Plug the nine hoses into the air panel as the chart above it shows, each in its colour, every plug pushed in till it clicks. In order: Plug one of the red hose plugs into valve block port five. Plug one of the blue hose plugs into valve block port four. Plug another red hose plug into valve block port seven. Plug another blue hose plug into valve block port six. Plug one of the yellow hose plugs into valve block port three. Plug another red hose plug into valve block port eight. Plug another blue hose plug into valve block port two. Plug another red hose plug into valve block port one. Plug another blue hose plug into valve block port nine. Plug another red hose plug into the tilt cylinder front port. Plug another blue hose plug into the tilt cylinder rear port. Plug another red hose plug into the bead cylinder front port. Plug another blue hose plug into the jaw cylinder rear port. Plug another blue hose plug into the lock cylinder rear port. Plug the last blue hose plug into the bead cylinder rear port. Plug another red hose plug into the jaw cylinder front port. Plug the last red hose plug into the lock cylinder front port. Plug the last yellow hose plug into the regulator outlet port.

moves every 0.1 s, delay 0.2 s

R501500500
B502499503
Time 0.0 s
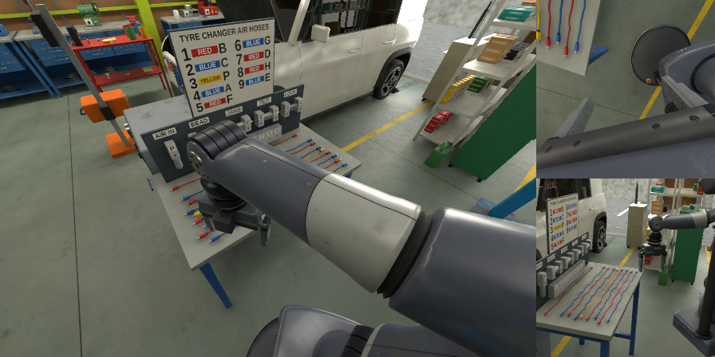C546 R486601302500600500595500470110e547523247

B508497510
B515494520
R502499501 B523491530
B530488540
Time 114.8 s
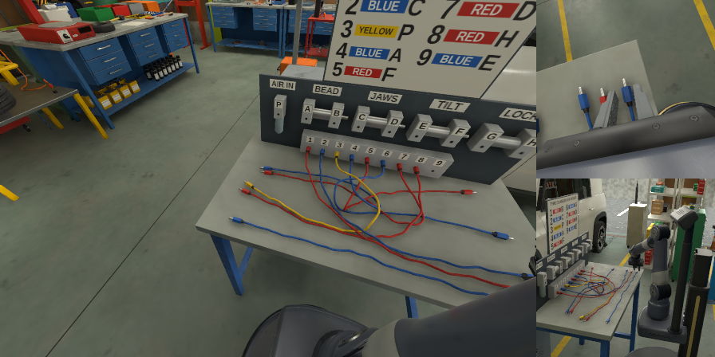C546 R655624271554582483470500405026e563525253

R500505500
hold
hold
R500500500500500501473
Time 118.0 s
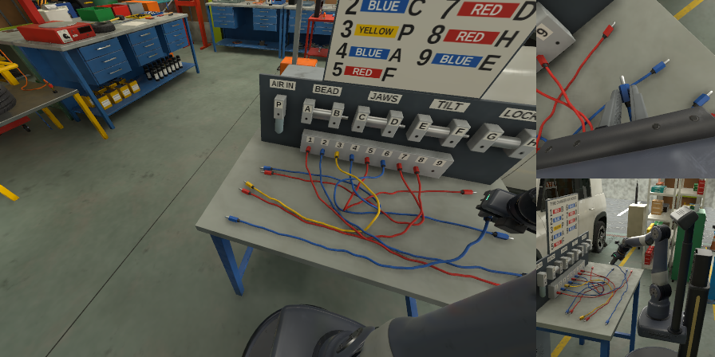C546 R644609323536582544578500437015e558524253

R492509550501484500500
R493510548501486500500
R495511544501489500500
R499513539501492500500
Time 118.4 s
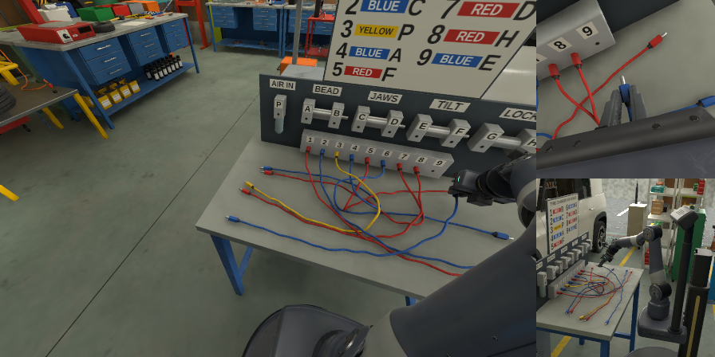C546 R640613345524582552591500458015e568527263

R502514533500495500500
R504512524500497500500
R504508514
R502503505
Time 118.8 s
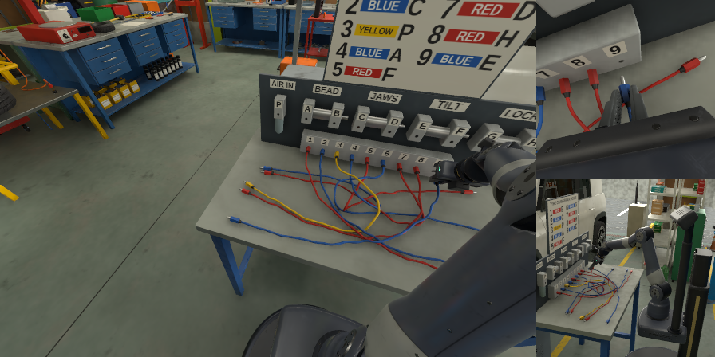C546 R640619361518582554595500468015e576533275

hold
R500499499
hold
hold
hold
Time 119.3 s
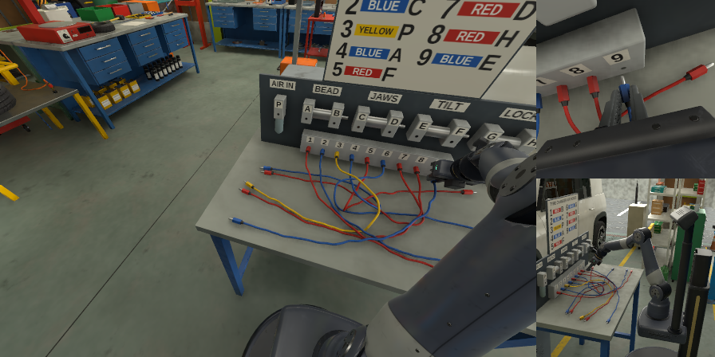C546 R641620364518582554595500468015e578535278

hold
R499499498
hold
R500499499
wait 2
R504498501
R507497502500499500500
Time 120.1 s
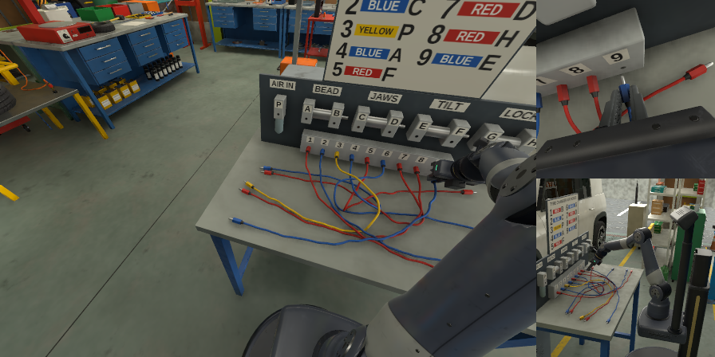C546 R641620364518582554595500468015e578535277

R506497503
R502498505
R501499507
R502500507
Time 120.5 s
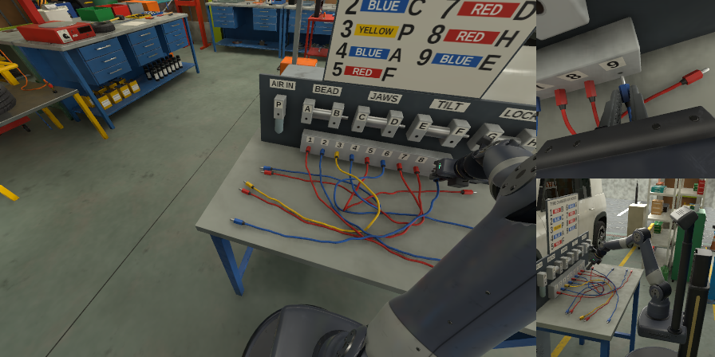C546 R643620365517582554595500469015e579535278

R503500508
R503500510
R504500510
R504500510
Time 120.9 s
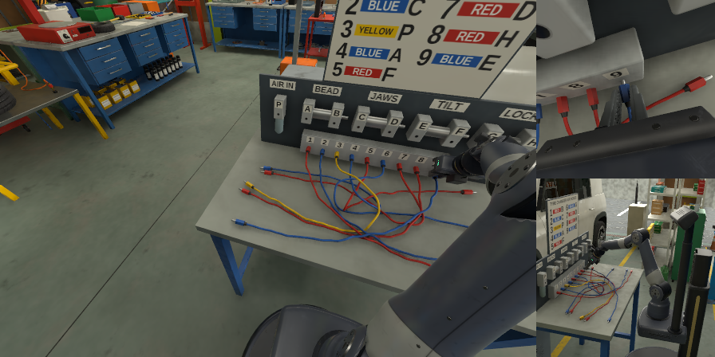C546 R644619368517582554595500469015e580537281

R503500508
R502499505502500499500
R501500502
R500499498
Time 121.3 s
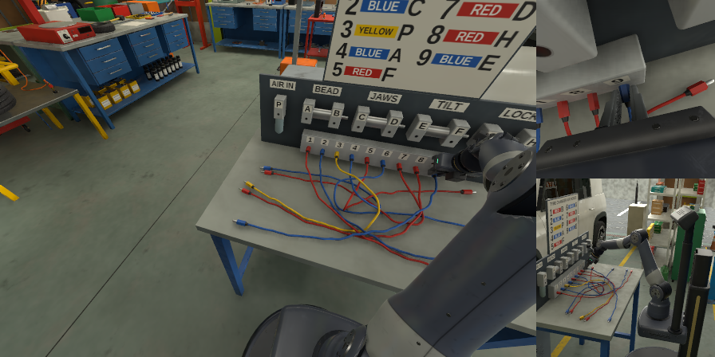C546 R644620370516583553595501469015e582538283

R499499497
hold
R499499498
hold
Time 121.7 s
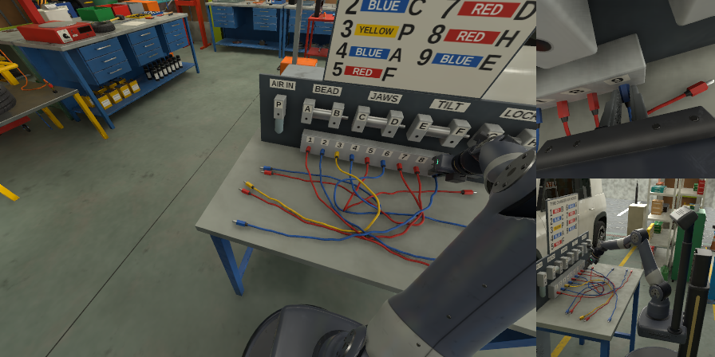C546 R644620369517582555595500469015e581537281

R499499498500500500515
R499499498500500500511
hold
hold
R500498498
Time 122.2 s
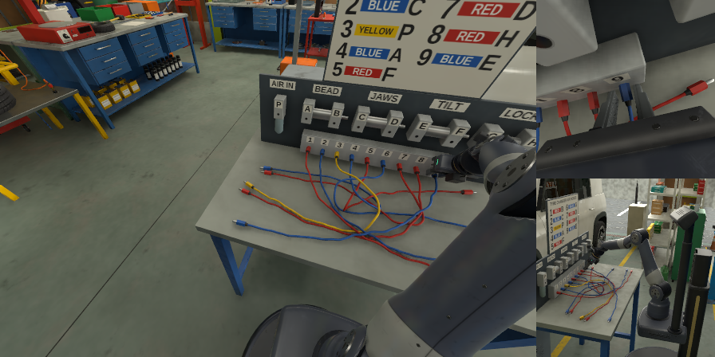C546 R644620369517582555595500469026e581537281

R499493494
R497485488
R495474478500502500500
R496468471499505500507
R503475475500511500500
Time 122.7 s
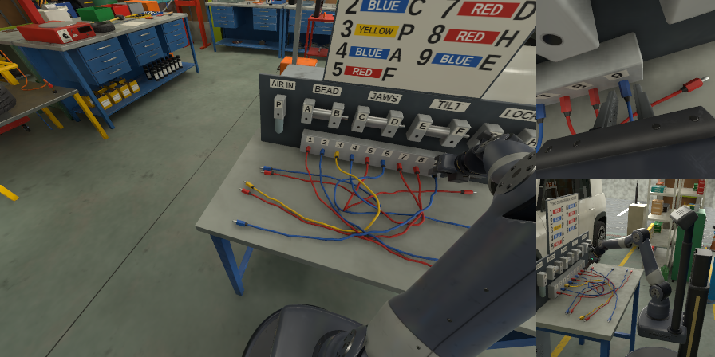C546 R644618367517582555595500469026e579536279

R512489482500517500500
R516499488499519500500
R517502491500519500500
R517502491500519500500
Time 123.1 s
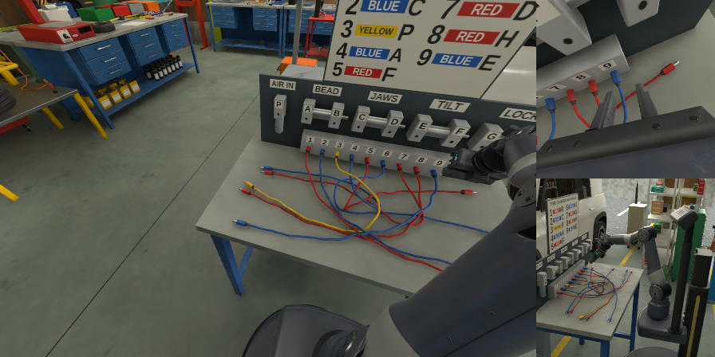C546 R645607357526582551589500455033e573531271

R517503491500520500500
R517503491500520499500
R517503491500519499500
R517502491500519500500
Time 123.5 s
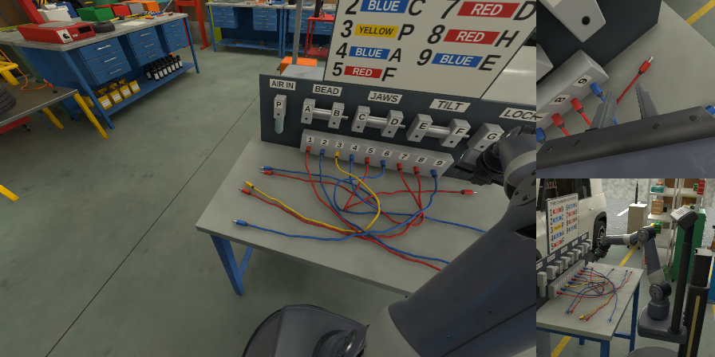C546 R652608353539582542572501431033e573531272

R517503492500519500500
R518507495500519500500
R519511499500517500500
R519520507500513500500
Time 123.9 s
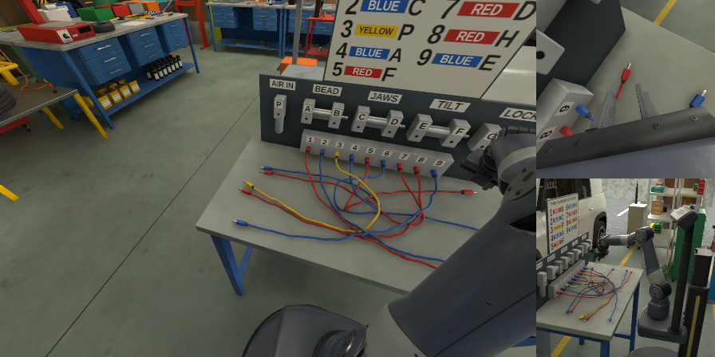C546 R660610349549582529550500413033e576533275

R517525513500509499500
R512522513
R506513509500501500500
R502506504
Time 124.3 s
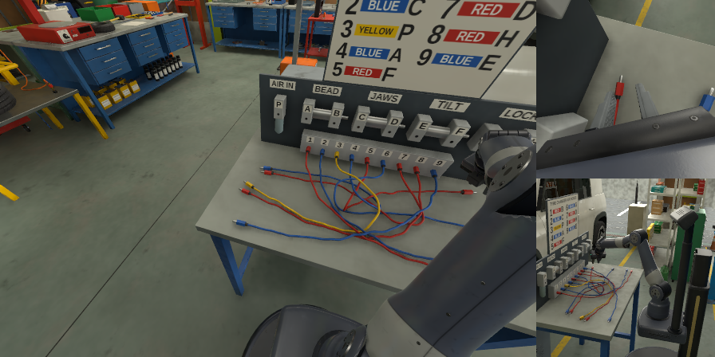C546 R668618352554582518531500405033e582539284

hold
hold
hold
hold
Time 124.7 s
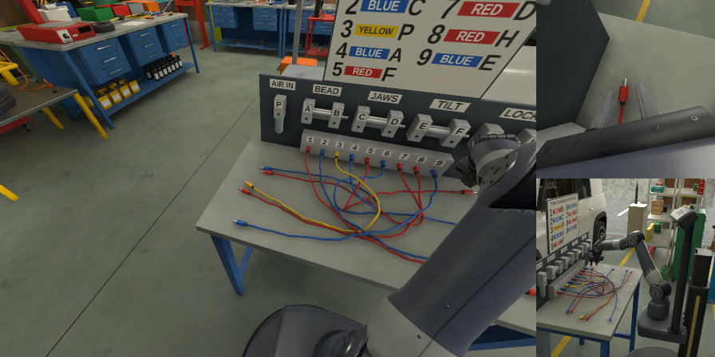C546 R670622355554582517531500405033e585542287

R501501503501500498500
R502504506501500496500
R502510506501501496500
R501514505501501497500
R501513502
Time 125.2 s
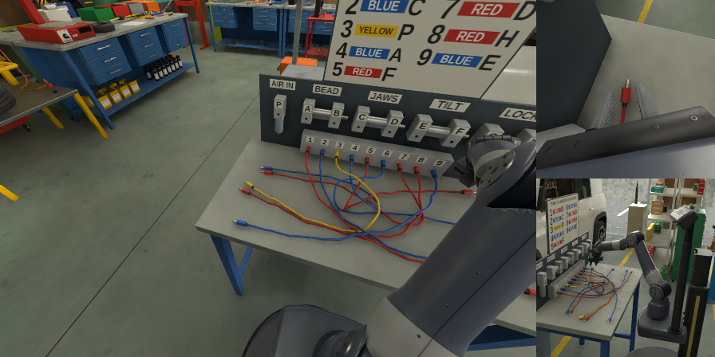C546 R670623356556581518531500405033e585543288

R500510500500500499500
R500505499
hold
hold
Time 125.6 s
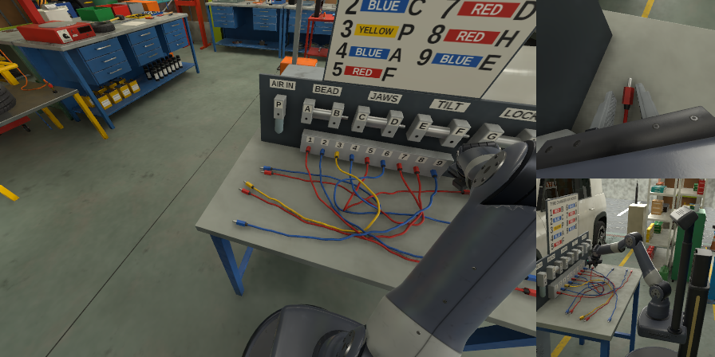C546 R670628357559579518530500405033e586545290

R500499499500500500466
hold
hold
hold
hold
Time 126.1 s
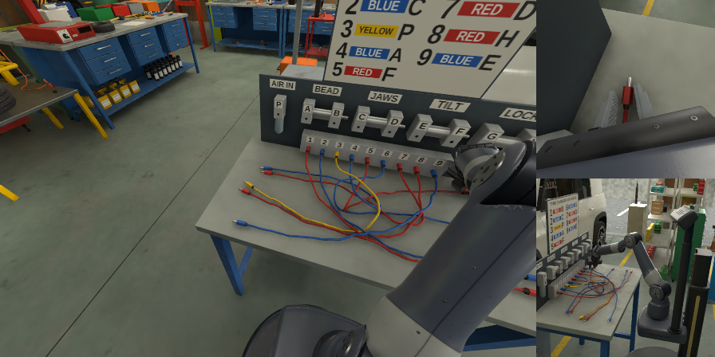C546 R671629357559579518530500405023e586545290

hold
R499498499
R499494497
R499493497
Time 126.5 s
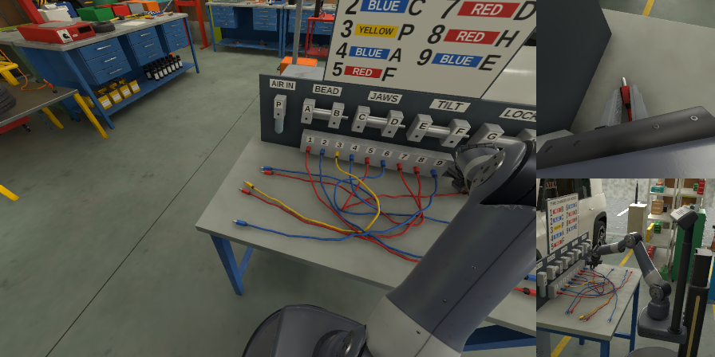C546 R671629357559579518530500405016e586545290

hold
hold
hold
R499491497
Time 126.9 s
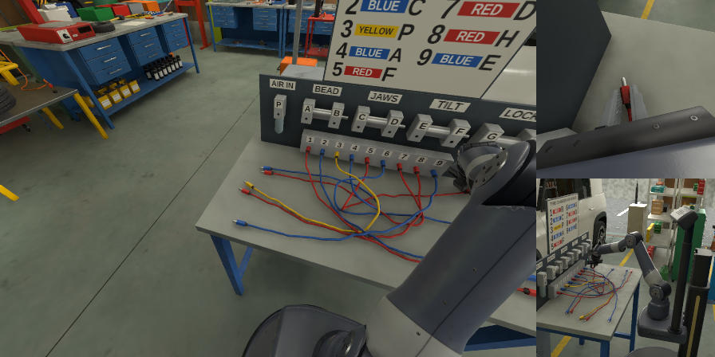C546 R670627357559579518530500405016e585544289

R497482493
R494470487500498500500
R491462482500495501500
R487458478500490502500
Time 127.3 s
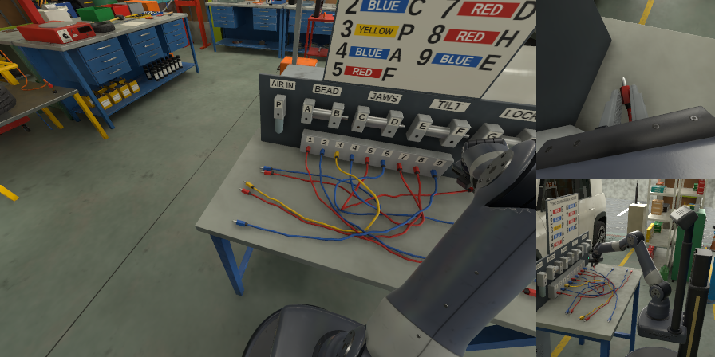C546 R669622355559579518530500405016e584542287

R484457475499486502500
R482458474499485502500
R480459475499483502500
R479463481499482502500
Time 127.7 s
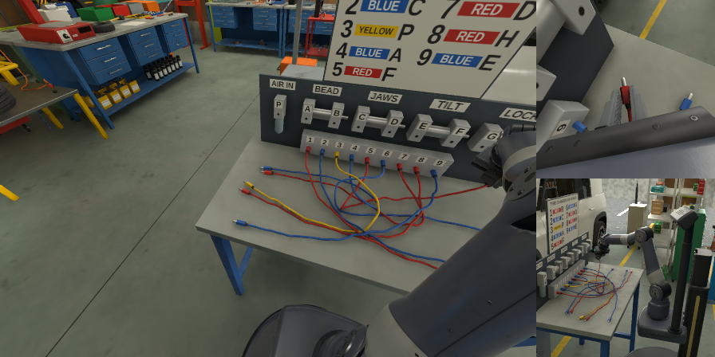C546 R665606347555579526543500410016e576533275

R478467488499481502500
R477473497499481501500
R477479504500481500500
R476484512501481500500
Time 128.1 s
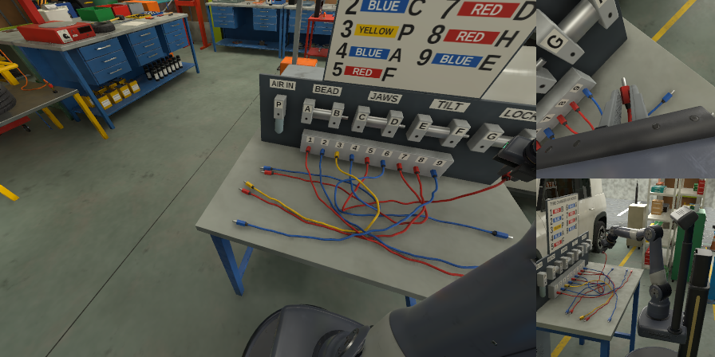C546 R655588338543581540568500426016e567527262

R476488517501481500500
R476491522501481499500
R477494525502482499500
R480501528502483500500
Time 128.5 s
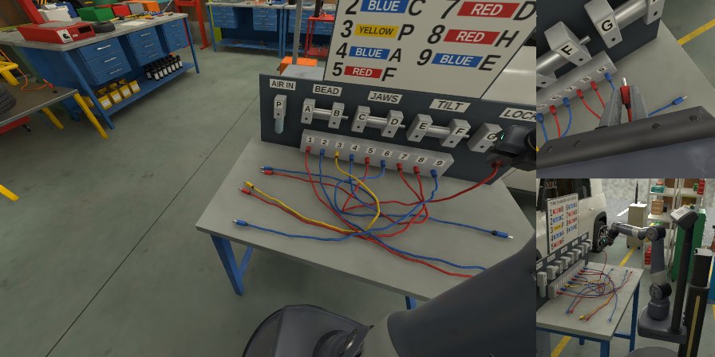C546 R645582343533581550584500445016e563526259

R484507531501485500500
R492514531501490500500
R499518529501494500500
R504516520
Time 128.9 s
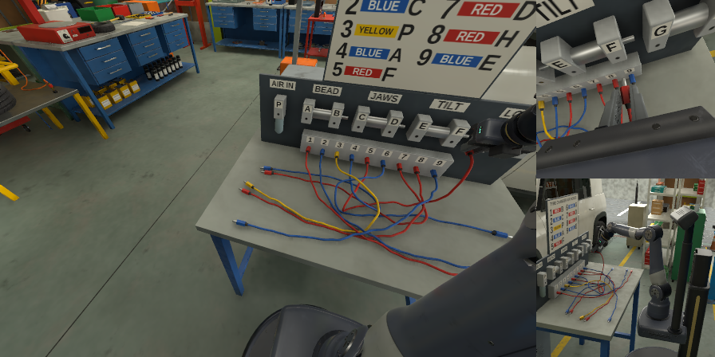C546 R636583357519579558595500470016e565527263

R503512512
R502505505
hold
hold
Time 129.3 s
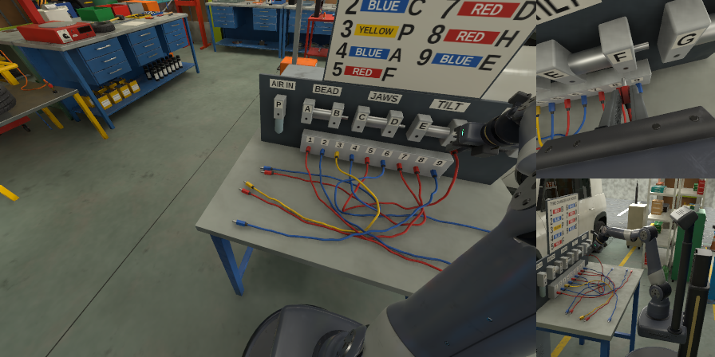C546 R637590365517579559596500473016e570530270

hold
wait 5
R504498502
R507498504500499500500
R506499504
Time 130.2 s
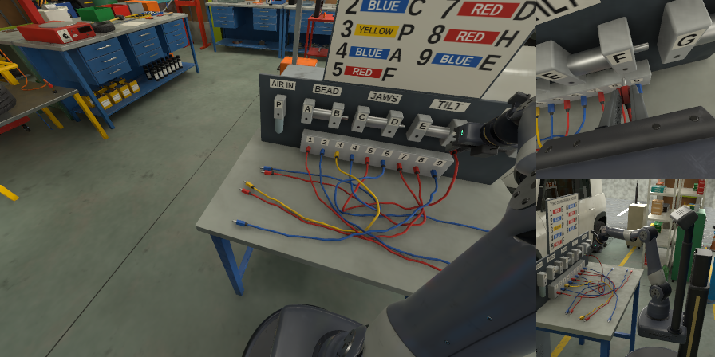C546 R638590365517579559596500473016e570530270

R504498505
R502499506
R502500507
R502499508
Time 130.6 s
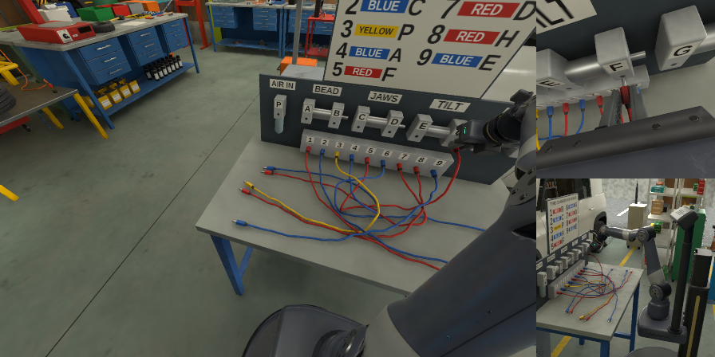C546 R640589367516579560596500474016e573531272

R503499510
R503499511
R503499511
hold
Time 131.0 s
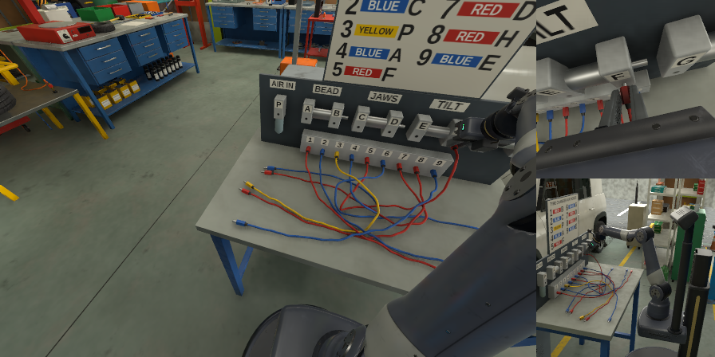C546 R641589371516579559597500474016e575532275

hold
R500499502
R499499499
R499499498
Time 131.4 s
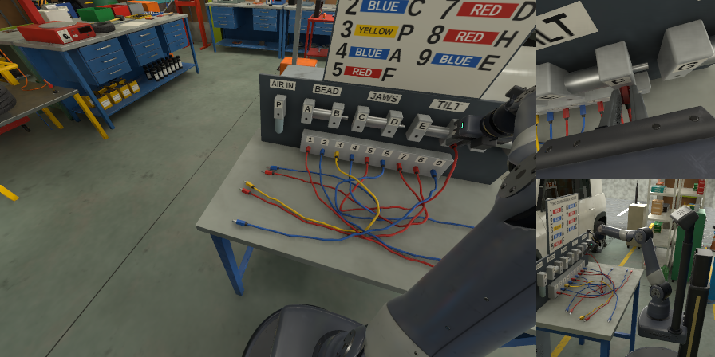C546 R642589372516580558596500474015e576533277

hold
hold
hold
hold
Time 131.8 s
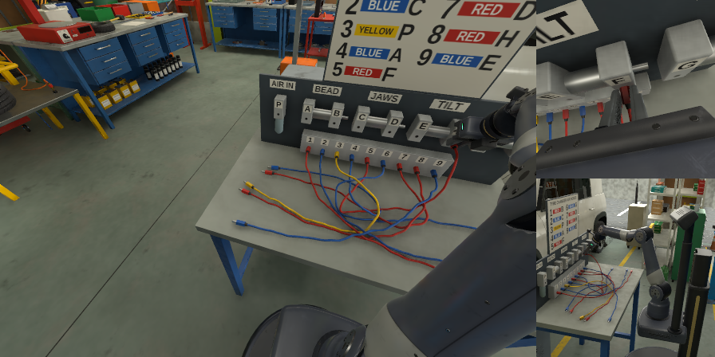C546 R641589371517579559596500473015e575533275

hold
hold
hold
R499499499500500500515
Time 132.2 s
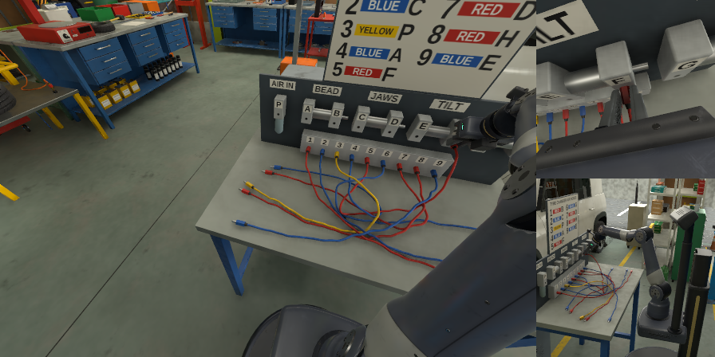C546 R641589371517579560596500473015e575533275

R499499499500500500511
hold
hold
R499497496
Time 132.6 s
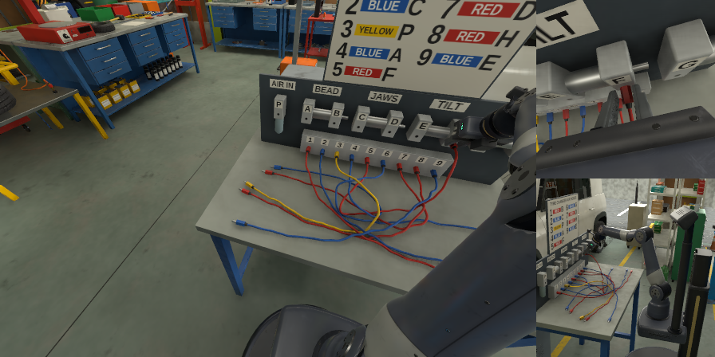C546 R641589371517579559596500473027e575533275

R498490492
R493481485500499500500
R486473476500498500500
R475473472500495500500
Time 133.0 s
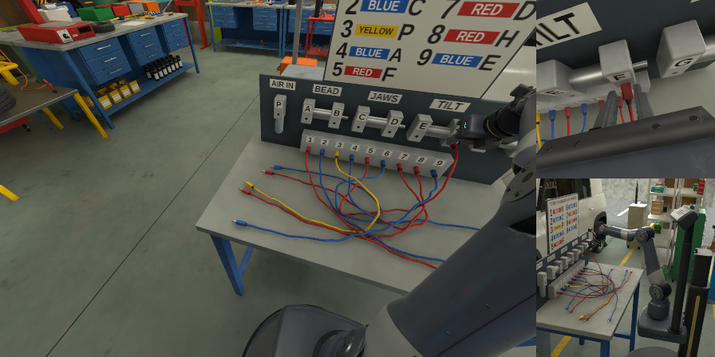C546 R640586369516579560596500474026e574532274

R461484475500490500500
R450497481499486500500
R446505485499483500500
R445508487499482501500
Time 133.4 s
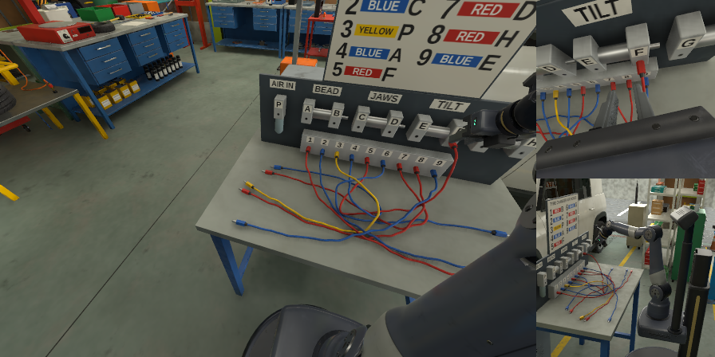C546 R627578359510579561599500484026e565527264

R445509488499483501500
R444510488499483501500
R444510487499483500500
R446510488499483500500
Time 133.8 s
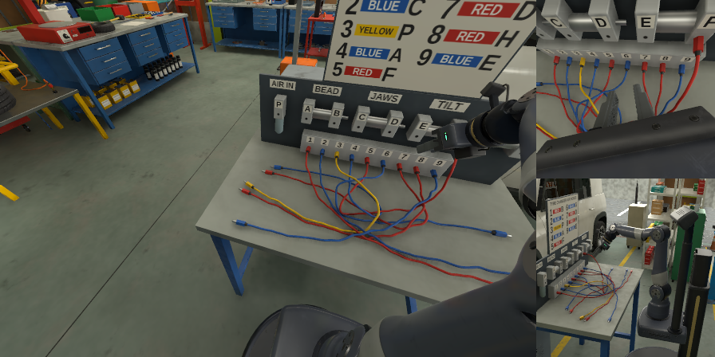C546 R606581354496579561600500506026e555524254

R445510488499482501500
R445510488499482501500
R446509488500483500500
R446509488500483500500
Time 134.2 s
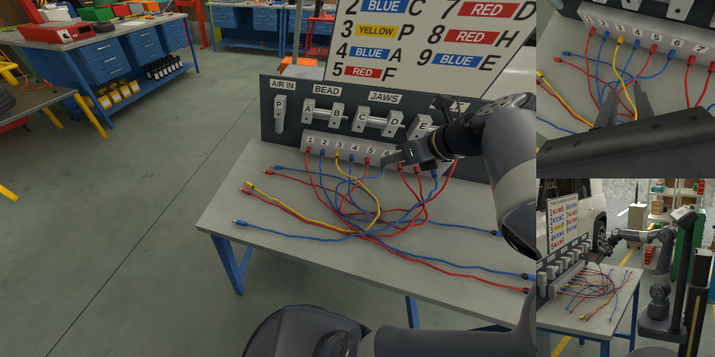C546 R579586348479580556594500535026e548524246

R445509488499483500500
R445510488499483500500
R445510488499483500500
R445510488499483501500
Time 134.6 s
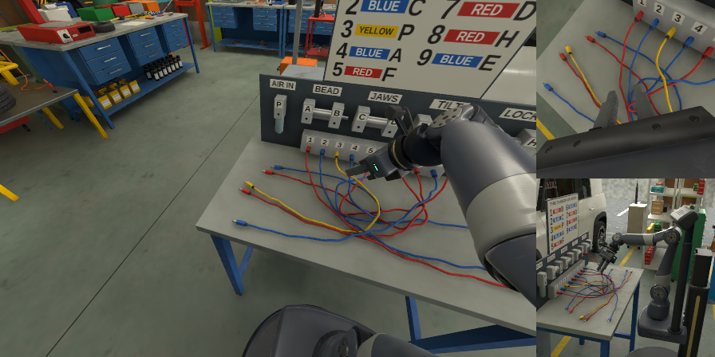C546 R555590343467581549582499557026e545524238

R445509488500483501500
R445509488500482500500
R447509489499483500500
R447510489499484500500
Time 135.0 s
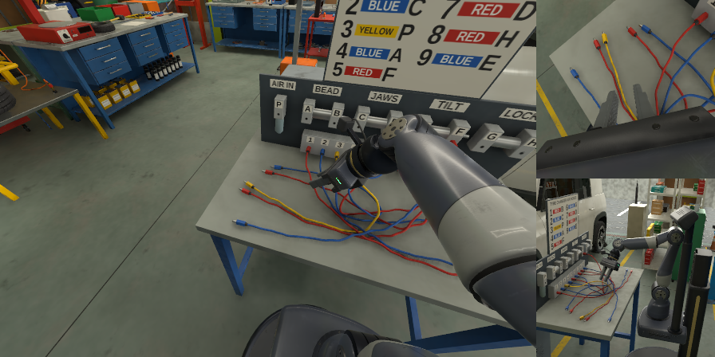C546 R531595337456581538565499576026e546524234

R446510488500483500500
R448512489500484500500
R452517490499487501500
R457522492499489501500
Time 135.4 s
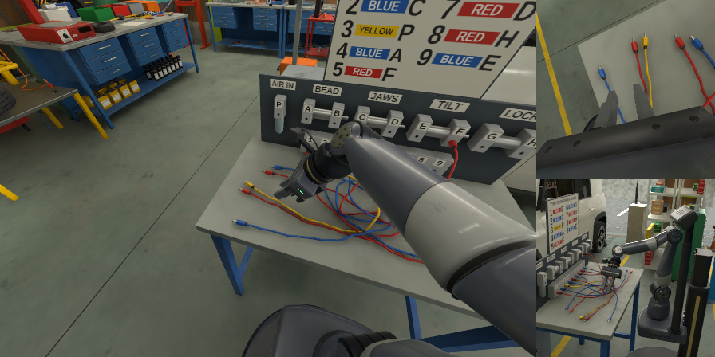C546 R507599332448582526544499590026e549524237

R463526493500492500500
R470529494500495500500
R476532495500497501500
R482529497
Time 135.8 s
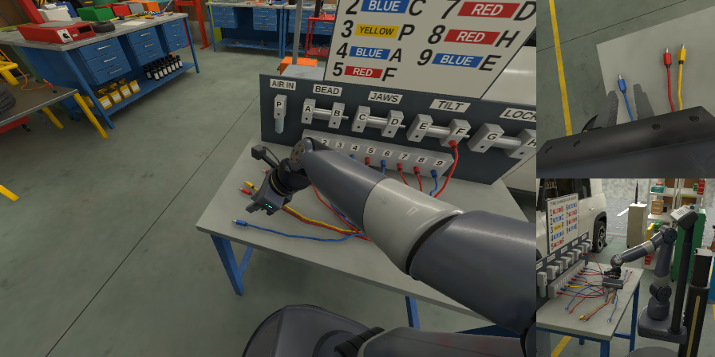C546 R490609328446582517530500595026e548524246

R488521498
R494512499
R498505500
R500501500
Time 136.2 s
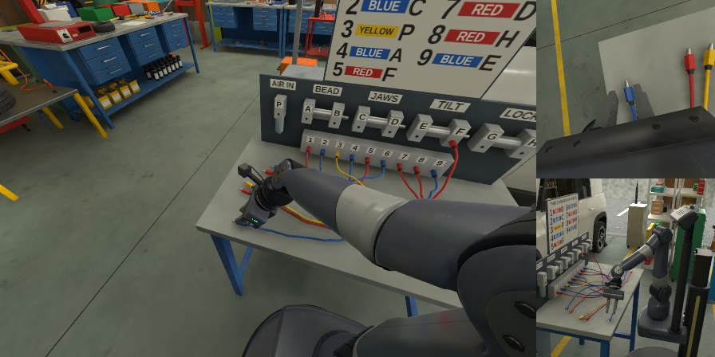C546 R483620326445582516528500596026e545524254

hold
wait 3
R502499500
hold
hold
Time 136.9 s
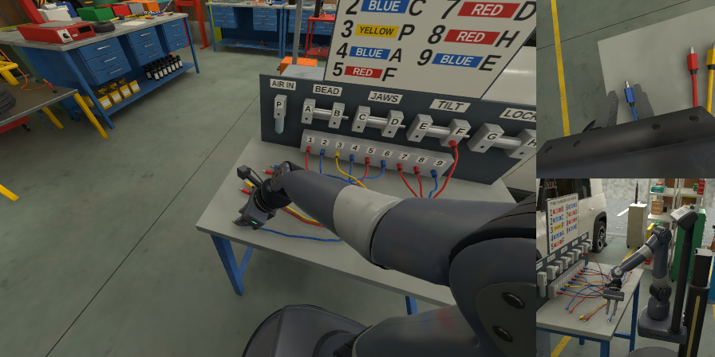C546 R483621327445582516528500596026e544524255

hold
R500504500
R501509501
R501512501
R501513500
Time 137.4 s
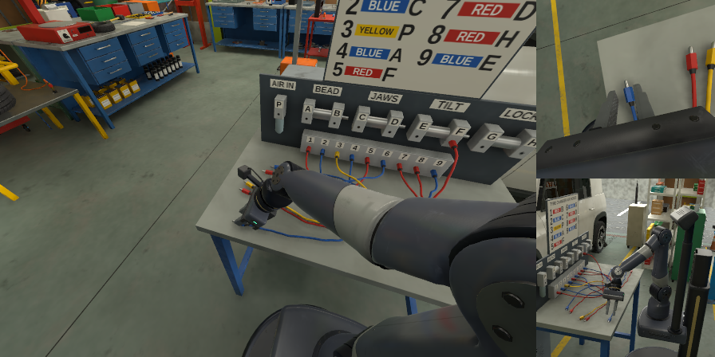C546 R483622327445582516528500596026e544524255

R501512500
R501510500
hold
hold
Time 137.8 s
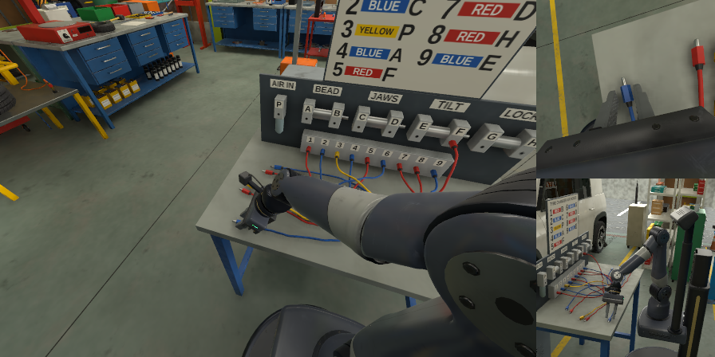C546 R483627327445582516528500596026e542525259

hold
R500500500500500500473
hold
hold
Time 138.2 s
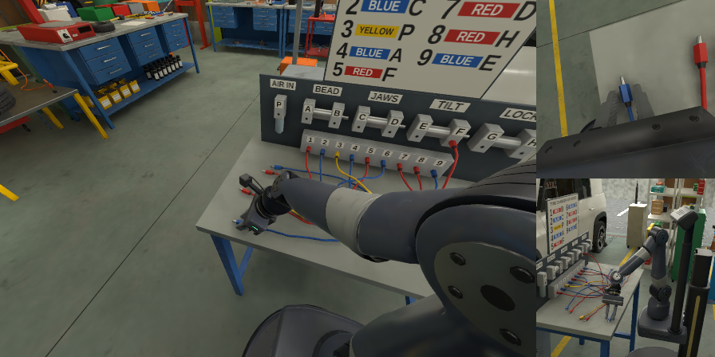C546 R483629327445582516528500596026e542525260

hold
hold
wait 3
R501491499
R502481500
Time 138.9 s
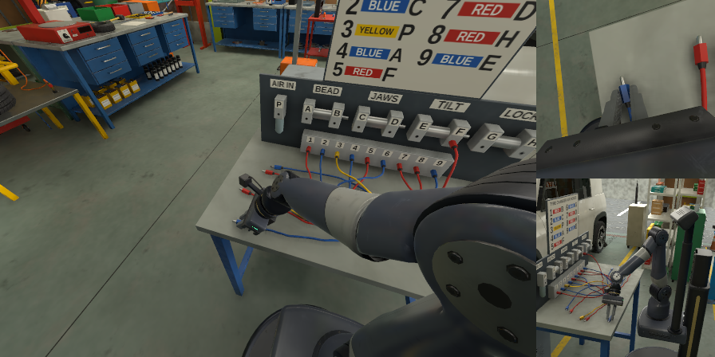C546 R483629327445582516528500596015e542525260

R507469502500504500500
R512462505500508500500
R518461508500512500500
R523466511500516500500
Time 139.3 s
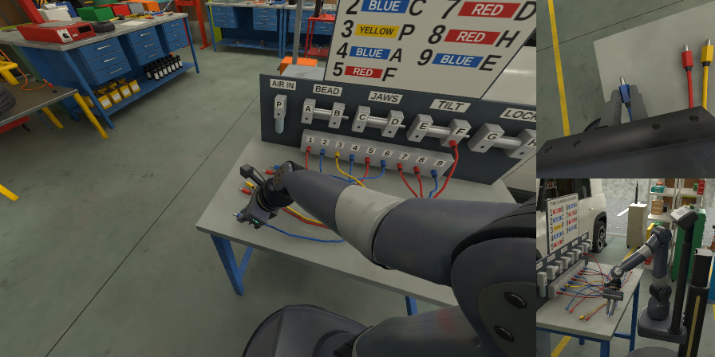C546 R485619328446582518533500595015e544524255

R526468513500519500500
R527470512500519499500
R527471512500518499500
R528472512500518500500
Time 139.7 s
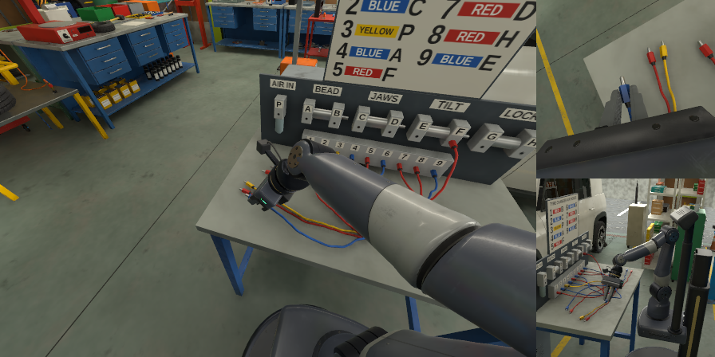C546 R494604333451582531555501584015e549524243

R532473513500519500500
R536476513500519499500
R541478514500519499500
R545481514500518500500
